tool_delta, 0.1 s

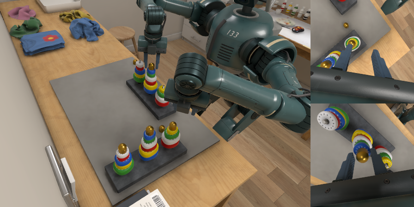R 15 507 765, 0 100 0, 100 0 -6, 35. L 116 445 450, 13 91 39, 95 0 -31, 43. Base. Camera 700, 4 69 72, 100 -6 0

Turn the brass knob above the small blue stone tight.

R500500500500500521466 L500500500 B500500500
